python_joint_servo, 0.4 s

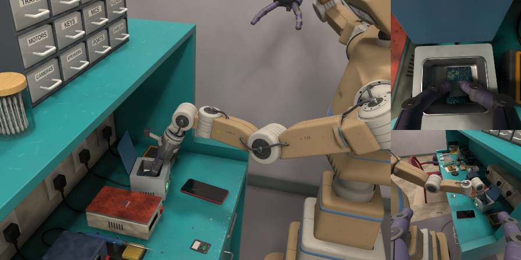R joints 103 67 -44 123 -64 42 -160, 314 -180 496, 21 85 -49, 96 -26 -5, 126, tips 0 -74 146, 0 74 147. L joints 54 -15 -19 42 27 -71 97, 625 139 75, 45 8 -89, 17 -98 0, 11, tips 0 15 145, 0 -13 145. Torso joints 482. Camera 219 1074 830, 23 -83 -51, -96 -28 1
right.servo_j([1.803, 1.173, -0.763, 2.139, -1.121, 0.735, -2.795])
right.gripper.move(0.126)
right.move_thumb(0.000, -0.074, 0.146)
right.move_index(0.000, 0.074, 0.147)
left.servo_j([0.936, -0.259, -0.332, 0.740, 0.467, -1.238, 1.700])
left.gripper.move(0.011)
left.move_thumb(0.000, 0.015, 0.145)
left.move_index(0.000, -0.013, 0.145)
torso.move(0.482)

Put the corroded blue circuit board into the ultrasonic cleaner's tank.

left.servo_j([0.931, -0.255, -0.344, 0.764, 0.480, -1.250, 1.693])
left.gripper.move(0.022)
left.move_thumb(0.000, 0.021, 0.146)
left.move_index(0.000, -0.020, 0.147)
